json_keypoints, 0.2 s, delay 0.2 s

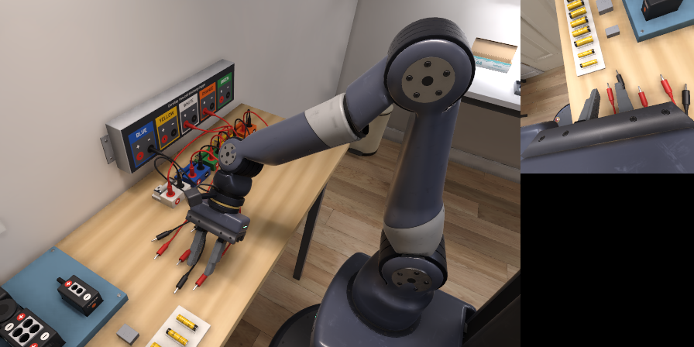R 404 206 57, -1 61 -79, 100 2 1, 30. Base. Camera 146 486 625, 35 -67 -66, -86 -51 7
{"arm": {"points": [404.4, 132.6, 152.6, 378.5, 205.1, 57.2, 428.8, 206.0, 57.5]}, "base": [0.0, 0.0, 0.000]}

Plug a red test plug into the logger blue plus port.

{"arm": {"points": [406.6, 132.1, 133.4, 378.4, 204.2, 38.2, 428.7, 206.4, 38.3]}, "base": [0.2, 0.0, 0.000]}
